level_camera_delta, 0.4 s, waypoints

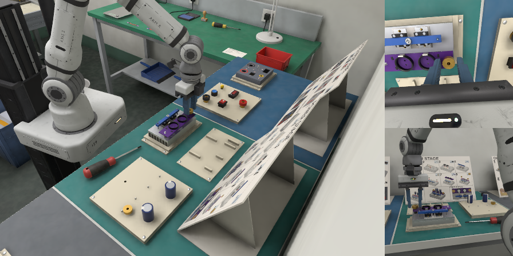R 7 592 802, -1 100 0, 58 0 82, 31. Camera 671, 2 65 76, 100 -3 0

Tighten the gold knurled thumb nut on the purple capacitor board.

R500499500501484499486
